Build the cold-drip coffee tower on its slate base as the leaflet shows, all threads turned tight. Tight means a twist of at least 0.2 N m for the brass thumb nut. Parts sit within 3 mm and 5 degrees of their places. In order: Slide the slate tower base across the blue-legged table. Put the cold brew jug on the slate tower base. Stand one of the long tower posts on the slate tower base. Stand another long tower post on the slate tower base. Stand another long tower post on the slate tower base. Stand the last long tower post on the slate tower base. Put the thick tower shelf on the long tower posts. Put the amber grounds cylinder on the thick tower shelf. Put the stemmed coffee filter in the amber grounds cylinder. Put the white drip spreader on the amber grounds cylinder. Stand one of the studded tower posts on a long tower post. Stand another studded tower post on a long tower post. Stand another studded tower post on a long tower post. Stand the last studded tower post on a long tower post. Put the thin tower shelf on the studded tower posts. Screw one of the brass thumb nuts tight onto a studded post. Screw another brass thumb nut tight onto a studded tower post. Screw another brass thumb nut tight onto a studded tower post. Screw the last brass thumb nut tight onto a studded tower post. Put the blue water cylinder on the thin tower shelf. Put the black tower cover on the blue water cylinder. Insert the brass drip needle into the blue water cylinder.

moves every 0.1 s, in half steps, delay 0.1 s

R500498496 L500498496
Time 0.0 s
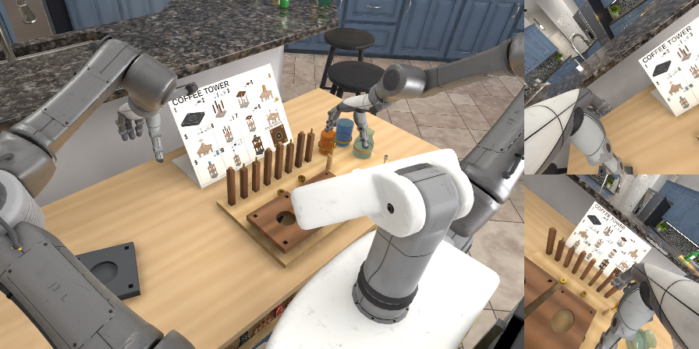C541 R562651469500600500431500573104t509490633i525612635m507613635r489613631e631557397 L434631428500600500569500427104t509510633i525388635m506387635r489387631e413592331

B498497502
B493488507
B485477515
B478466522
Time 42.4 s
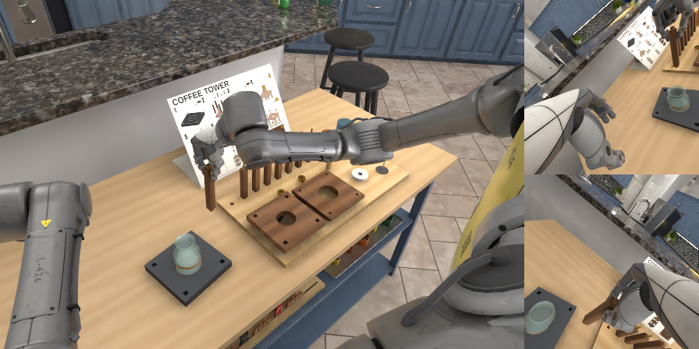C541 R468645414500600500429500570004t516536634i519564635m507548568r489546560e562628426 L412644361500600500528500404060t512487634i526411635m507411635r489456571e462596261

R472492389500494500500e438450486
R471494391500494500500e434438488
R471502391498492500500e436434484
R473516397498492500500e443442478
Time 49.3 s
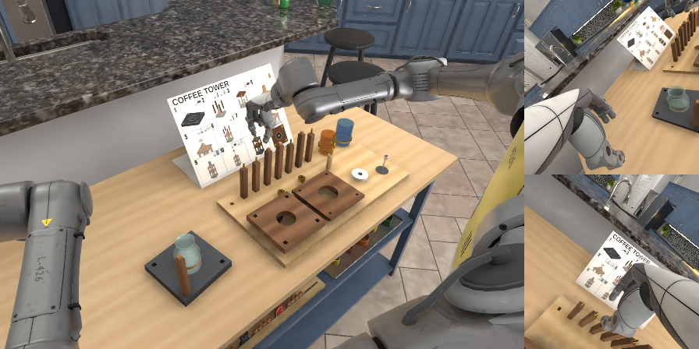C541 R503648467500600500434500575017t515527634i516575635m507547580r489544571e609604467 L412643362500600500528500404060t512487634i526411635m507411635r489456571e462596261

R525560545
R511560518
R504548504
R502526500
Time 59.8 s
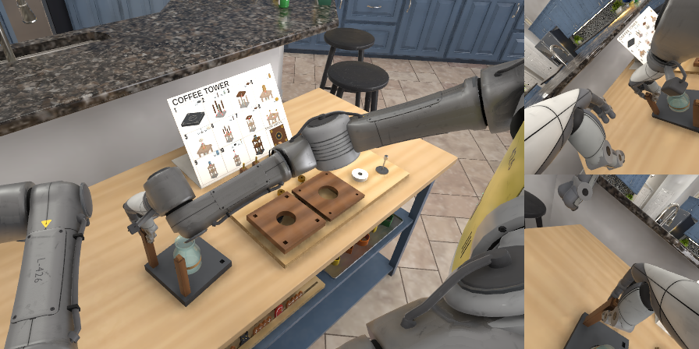C541 R433674395499600500425499566007t516534634i517567636m507548568r489546560e538611407 L412644361500600500528500404060t512487634i526411635m507411635r489456571e462596261

Ri500501500
R504486500t499496500i499504500
R504464500t499493500i499507500m500500502r500498504e492480510
R508442504t499494500m500499508r500499506
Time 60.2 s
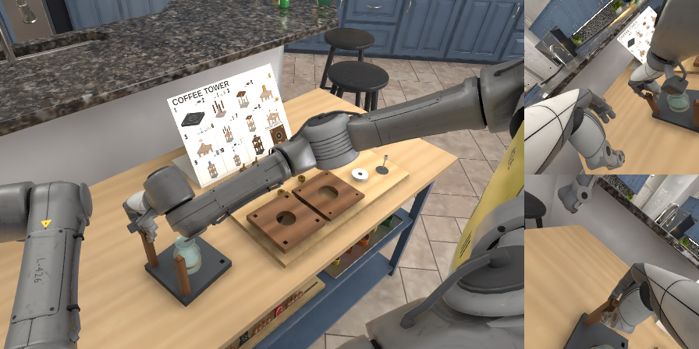C541 R433671395499600500425499566013t515530634i516571636m507548568r489546561e538610409 L412644361500600500528500404060t512487634i526411635m507411635r489456571e462596261

R516426513i500503500m500499506r500499507
R525422525m500497505r500499506
R543432543500502500500i500501500m500499504r500499505
R558452562e536492575
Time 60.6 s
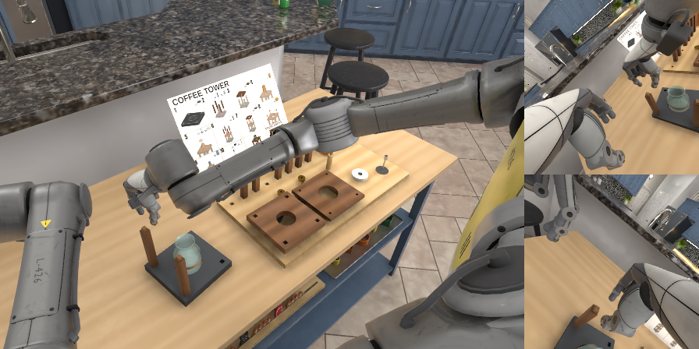C541 R440655401498600501425498567017t515527634i516575636m507546577r489544570e541607420 L412644361500600500528500404060t512487634i526411635m507411635r489456571e462596261

R572472576498504498500e549500582
R577486583498504498500m499501502e559506580
R581492585500504498500e566508574
R579490585500504498500m500501502e568504570
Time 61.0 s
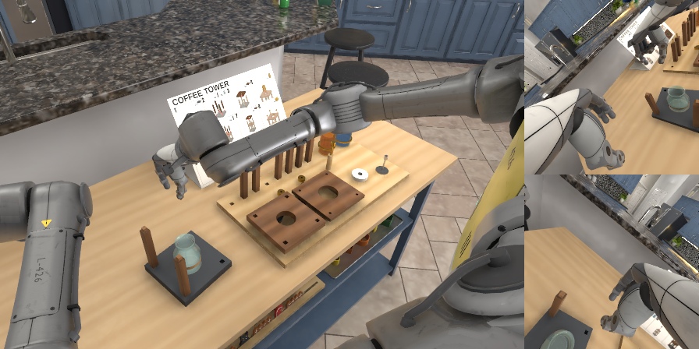C541 R453652416498600500427498568017t515527634i516575636m507546579r489544571e554608438 L412643362500600500528500404060t512487634i526411635m507411635r489456571e462596261

R579492585500504498500i500499500e570502566
R579494585500504498500
R581492585498504498500
R581492585498504498500
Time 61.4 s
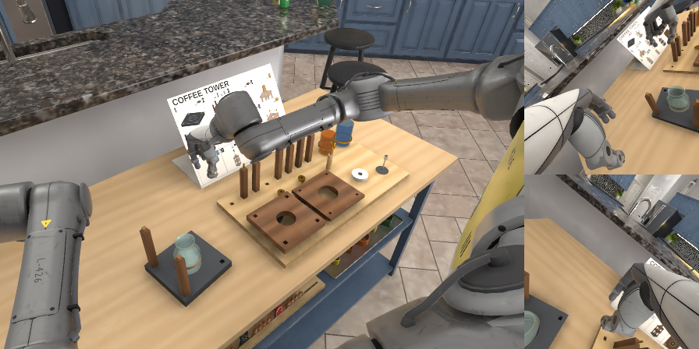C541 R469650433498600500429499570018t515527634i516575636m507547580r489544571e571609452 L412644361500600500528500404060t512487634i526411635m507411635r489456571e462596261

R579492587500504498500e578484553
R579492587500504498500
R579492585500504498500
R579492583500504498500
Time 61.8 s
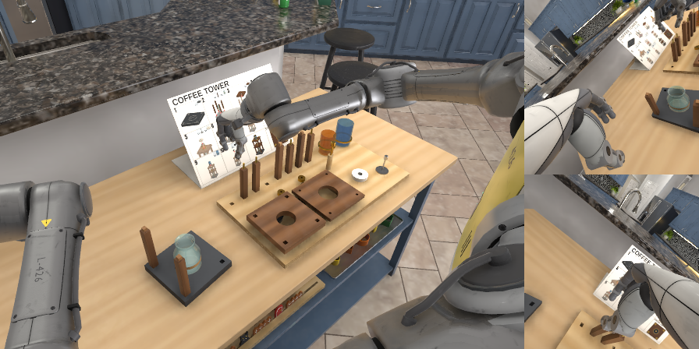C541 R486649451499600500431499572017t515527634i516575636m507547580r489544571e589606462 L412643362500600500528500404060t512487634i526411635m507411635r489456571e463596261

R579490583500504498500
R579490583e583470531
R579492583500504500500e583464529
R577496583500504500500
